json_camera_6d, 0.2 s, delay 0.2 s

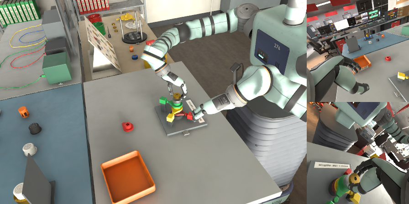R 99 -30 985, 8 76 65, 87 27 -42, 29, tips 12 18 105, 20 60 105, 5 61 105. L 156 37 729, -14 40 90, 90 -34 29, 42, tips 13 -12 104, 20 -66 105, 5 -66 105. Base. Camera 754, -7 -76 -65
{"right": {"position": [0.099, -0.030, 0.985], "rotation": [0.490, -0.596, 0.635, 0.868, 0.269, -0.417], "gripper": 0.029, "thumb": [0.012, 0.018, 0.105], "index": [0.020, 0.060, 0.105], "middle": [0.005, 0.061, 0.105]}, "left": {"position": [0.156, 0.037, 0.729], "rotation": [-0.420, -0.851, 0.315, 0.897, -0.337, 0.287], "gripper": 0.042, "thumb": [0.013, -0.012, 0.104], "index": [0.020, -0.066, 0.105], "middle": [0.005, -0.066, 0.105]}, "base": [0.000, 0.000, 0.000]}

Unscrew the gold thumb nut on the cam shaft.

{"right": {"position": [0.100, -0.030, 0.987], "rotation": [0.990, -0.137, 0.046, 0.124, 0.639, -0.759], "gripper": 0.032, "thumb": [0.012, 0.016, 0.104], "index": [0.020, 0.061, 0.105], "middle": [0.005, 0.062, 0.105]}, "left": {"position": [0.156, 0.036, 0.730], "rotation": [-0.420, -0.851, 0.315, 0.897, -0.335, 0.288], "gripper": 0.042, "thumb": [0.013, -0.012, 0.104], "index": [0.020, -0.067, 0.105], "middle": [0.005, -0.067, 0.105]}, "base": [0.000, 0.000, 0.000]}
